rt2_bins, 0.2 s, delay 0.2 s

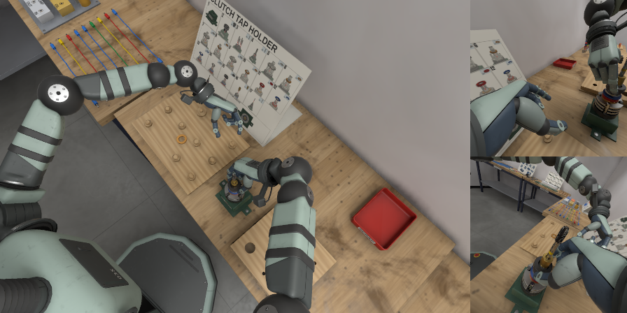R 473 -106 139, -45 10 -89, 21 98 0, 17, tips 13 19 104, 12 59 105, 5 38 53, -8 36 47. L 584 8 136, -48 -52 -71, -73 68 0, 32, tips 13 -9 105, 13 -70 105, 5 -37 62, -9 -34 56. Base. Camera 325 -253 847, 28 26 -93, 63 -77 -3

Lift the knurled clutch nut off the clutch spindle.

0 128 128 128 128 128 128 250 128 128 128 128 128 128 128 128 128 128 128 128 128 128 128 128 128 128 152 128 128 128 128 128 128 128 128 128 128 128 128 128 128 128
